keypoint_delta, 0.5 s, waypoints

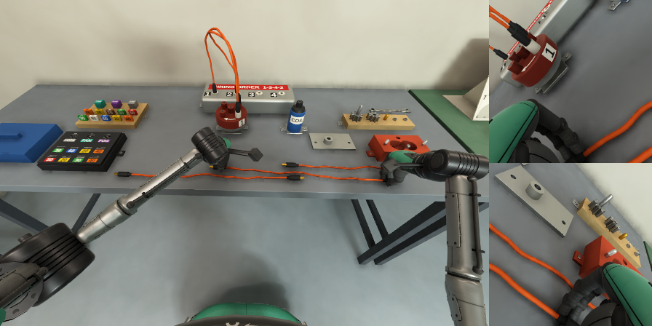R 429 482 360, 12 99 2, 10 -3 99, 9, tips 14 33 124, 23 55 125, 6 58 125, -10 40 64, -21 39 58. L -72 482 415, -12 99 5, -10 4 -99, 8, tips 15 -31 124, 23 -53 125, 6 -56 125, -9 -40 62, -21 -40 56. Base. Camera 497, 0 75 66, 100 0 0

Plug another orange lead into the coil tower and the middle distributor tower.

R497491499501500511499500493t503526490i498488495m499488495r500500494l501501495 L501491500501500509499500492t503474491i497512495m500512494r499500495l500500497 B500500500
